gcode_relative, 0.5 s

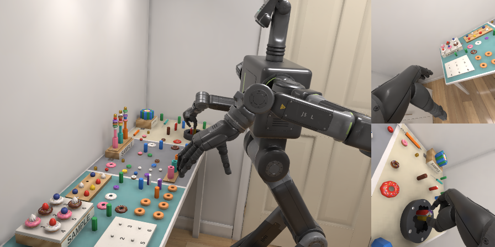R 198 -546 868, -29 -29 -91, 68 -73 2, 10, tips 15 29 124, 16 65 125, 7 44 69, -10 40 62, -22 39 57. L 276 439 1113, 0 0 -100, -100 0 0, 96, tips 15 12 123, 21 -106 124, 4 -106 125, -13 -107 122, -28 -104 102. Base. Camera 409 1195 1503, -9 -94 -33, -99 7 7

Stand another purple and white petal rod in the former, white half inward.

T1 G91 G1 X26.1 Y59.8 Z26.2 A7.8 B1.8 C18.3 S10.8
T1 M100 (middle) 0.1 -0.9 2.5
T1 M100 (ring) 0.0 -0.1 2.8
T1 M100 (little) 0.8 -0.1 1.0
